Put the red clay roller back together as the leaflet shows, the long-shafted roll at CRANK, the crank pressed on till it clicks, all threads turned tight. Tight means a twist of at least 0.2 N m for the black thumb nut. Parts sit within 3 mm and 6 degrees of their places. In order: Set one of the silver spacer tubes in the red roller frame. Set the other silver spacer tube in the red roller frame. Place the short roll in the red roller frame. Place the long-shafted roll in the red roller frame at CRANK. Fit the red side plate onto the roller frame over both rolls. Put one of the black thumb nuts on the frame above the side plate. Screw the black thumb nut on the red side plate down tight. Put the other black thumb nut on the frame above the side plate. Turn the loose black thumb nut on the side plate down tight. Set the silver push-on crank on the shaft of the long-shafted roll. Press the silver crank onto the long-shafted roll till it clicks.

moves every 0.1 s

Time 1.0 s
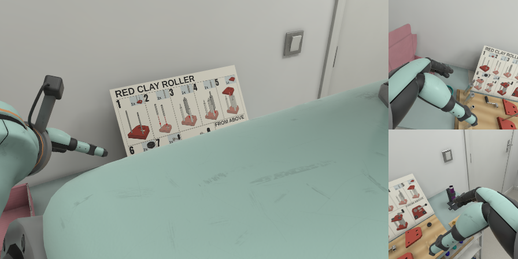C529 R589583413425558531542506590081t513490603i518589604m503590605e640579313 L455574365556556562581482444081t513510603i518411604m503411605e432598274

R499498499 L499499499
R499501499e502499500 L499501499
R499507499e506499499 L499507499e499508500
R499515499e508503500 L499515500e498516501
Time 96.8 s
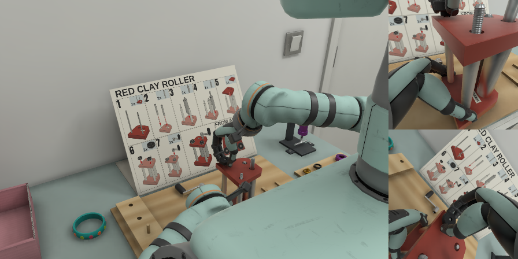C529 R517618423500600499449501586020t512522604i518555605m503555606e604585411 L521649418559574534552498414077t514507604i519419607m505416607e466623321

R499498499501555500500t500502500i500498500m500499500
R499498500501547499500t500499500i500501500m500501500
R499498499501507499500t500498500i500501500m500501500
R500498498501467499500t501498500i500502500m500502500
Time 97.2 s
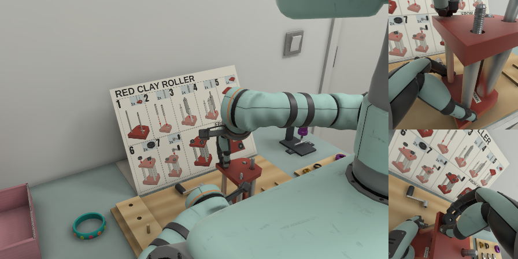C529 R517618423500600499481501598023t512521604i518557605m503556606e593583413 L521649418559573534552498414077t514507604i519419607m505416607e466623321

R502498499500450499500t500497500i500503500m500502500
R501498499500446500500t500495500i500506500m500507500e537509487
R500499499500445501500t500497500m501505500 Lt493454496
R499499499500446501500
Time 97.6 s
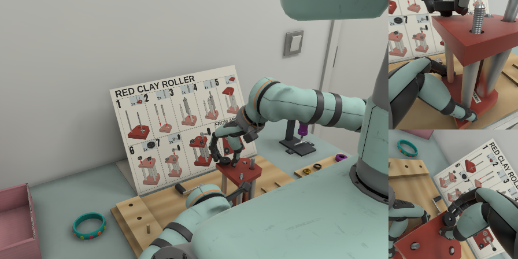C529 R517618423501600500415501553033t512517604i518562606m503562606e608587409 L521649418559574534552498414076t514507604i519419607m505416607e466623321

R499498500500446501500i499500500m500500499
R500498500500446501500t501504500i500496500m500496499e498500501
R500498500499446500500t501506500i500494500m500494500
R499498499499450500500i500494500m500495500
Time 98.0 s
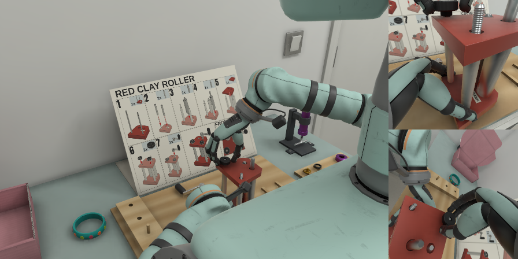C529 R517618423501600501403501474025t513521604i518558606m503558605e608586409 L521649418559574534552498414076t514506604i519419607m505416607e466623321

R499498499499469501500t500505500i500494500m500495500
R499498499499489501500t500499500i500494500m500494500
Ri500499500
Rt500504499i500497499m500500499
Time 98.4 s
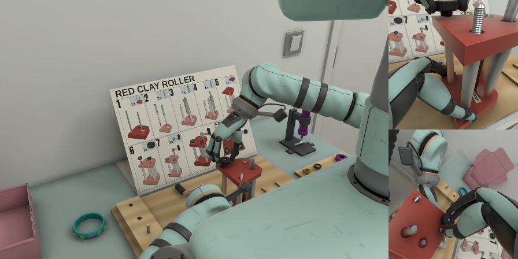C529 R517618423500600500410500457022t513520605i518556606m503554606e604586411 L521649418559574534552498414076t514506604i519419607m505416607e466623321

R500499499500504499500t500510498i500495498m500500499
R500499499500523499500t500512498i500493498m500499499e511502495
R499499498500543499500t500508498i500494498m500498499
R499499498500552500500t502508498i499494498
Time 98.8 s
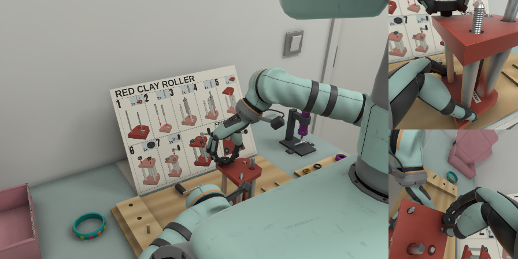C529 R517618423502600500400502500020t511522604i518555605m503555605e608586409 L521649418559574534552498414076t514506604i519419607m505416607e466623321

R499499498501554501500t503509498i499493498m500497499e508499497
R498499499501554500500t503511498i499492498
R498499499500554500500
R499499499501554500500t504511497
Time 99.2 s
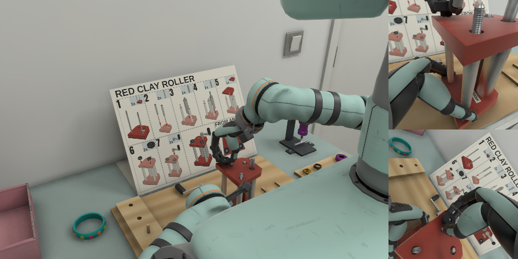C529 R517618423501600499433501574019t511523604i518555605m503555605e607585410 L521649418559574534552498414076t514506604i519419607m505416607e466623321

R499499499501554500500t503508498i499494498
R499499499501554500500t501503500i500498500m500499500
R499499499501546499500t499499500i500500499m500501500
R498498499501508499500t499498500i500501500
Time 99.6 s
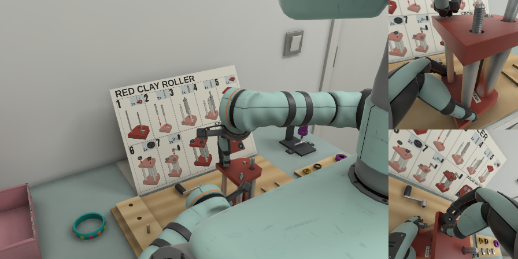C529 R517618423499600500494500600022t511522605i518556605m503556606e592582414 L521649418559573534552498414076t514506604i519419607m505416607e466623321

R499499498500467499500t500498500i500502500m500502500
R501499498500450499500t501498500i500502500m500502500
R501499499501446500500t501496500i500505500m500505500e537509487
R500499499500445500500m501505500
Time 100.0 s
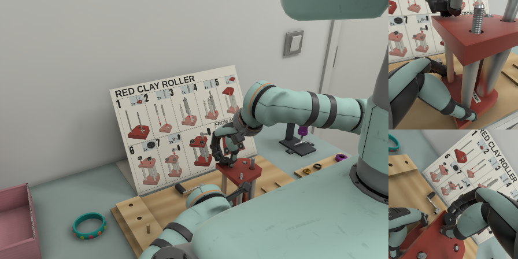C529 R517618423501600500428501570028t511519605i518560605m503560606e605587410 L521649418559574534552498415076t514506604i519419607m505416607e466623321

R500498499500445500500t501497500i500503500m501503500
R500498500499446501500t501499500
R500498500499447501500t501504500i500496500m500496500e498502500
R500498500499446501500t501506500i500495500m500494500
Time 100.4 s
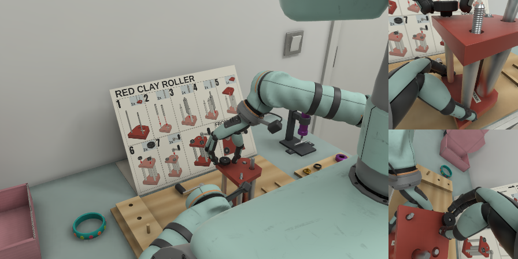C529 R517618423501600501400501494028t512519605i518560605m504560606e610586409 L521649418559574534552498414076t514506604i519419607m505416607e466623321

R499499499499453501500i500495500
R498498499499492501500t500505500i500494500m500494500
R499498499499533500500t500499500i500494500m500494500e514498495
R500498498500550499500i500494500m500494500
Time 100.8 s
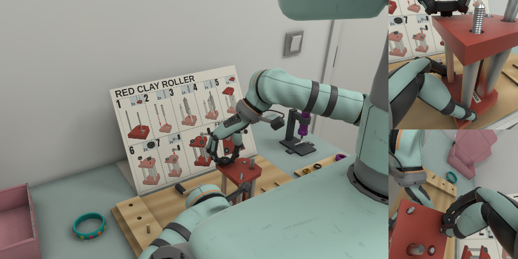C529 R517618423501600500400501500021t512520605i518555606m504554606e609586409 L521649418559574534552498414076t514506604i519419607m505416607e466623321

R500499498500554500500t501504499i499498499m500499499e507497498
R499499499500554500500t502509498i499496498m500498498
R499499499500554500500t502513497i499494498m500496497 Lt492454496
R500499500501555500500t501512497i500493498m500494498
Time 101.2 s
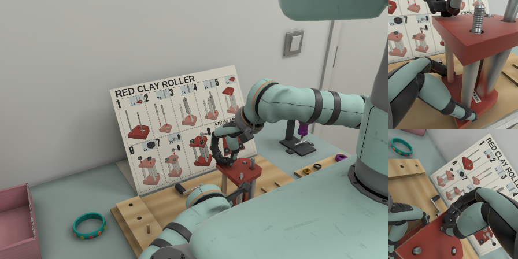C529 R517618423500600499433501574019t513523604i518554605m503555606e608585410 L521649418559574534552498414076t514506604i519419607m505416607e466623321

R500499500501555500500t501508498i500495498m500495498
R499498499501554499500t500502500i500498500m500498500
R499498499501546499500t500499500i499501500m500501500
R499498499501508499500t500498500i499501500m500501500e491504500
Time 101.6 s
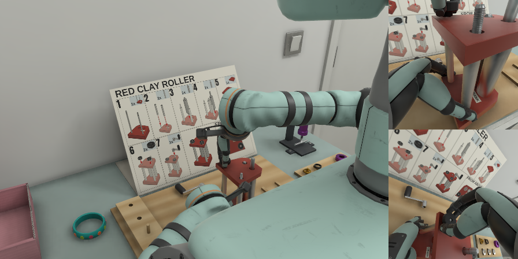C529 R516618423499600500494500600021t513522604i518555606m503557606e591581414 L521649418559573534552498414076t514506604i519419607m505416607e466623321

R500499498500467499500t500497500i500502500m500502500
R502499498500450499500t500497500i500502500m500502500
R502499499501446500500t500495500i500505500m500506500
R500499499500445500500t500497500i500505499m500505499
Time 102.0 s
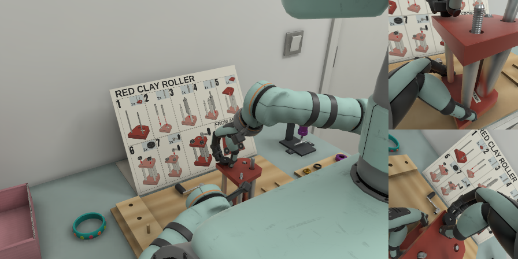C529 R517618423501600500428501569029t513518604i518559606m503561606e605587410 L521649418559574534552498414076t514506604i519419607m505416607e466623321

R499498499500445500500m500503499
R500498500500446501500i500501500m500500499e510500496
R500498500499446501500t500503500i500498500m500497500
R500499500499446500500t500505500i500496500m500495500
